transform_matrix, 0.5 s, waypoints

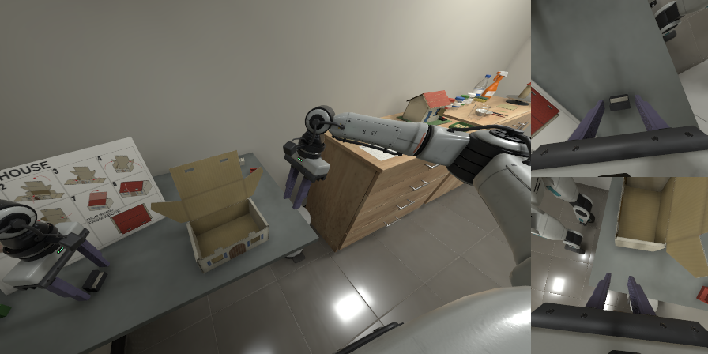R 483 -250 120, -3 21 -98, 99 15 0, 40. L 493 333 26, -1 0 -100, -96 28 1, 71. Base. Camera 150 -30 540, 72 -28 -64, -36 -93 0
right matrix: -0.148 0.988 -0.032 0.483 0.967 0.151 0.206 -0.250 0.209 -0.001 -0.978 0.120; gripper: 0.040
left matrix: -0.280 -0.960 -0.006 0.493 -0.960 0.280 0.001 0.333 0.000 0.006 -1.000 0.026; gripper: 0.071
base: 0.000 0.000 0.000

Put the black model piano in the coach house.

right matrix: -0.148 0.988 -0.033 0.483 0.967 0.151 0.206 -0.250 0.209 -0.001 -0.978 0.120
left matrix: -0.283 -0.959 -0.002 0.493 -0.959 0.283 0.009 0.333 -0.008 0.004 -1.000 0.015; gripper: 0.042
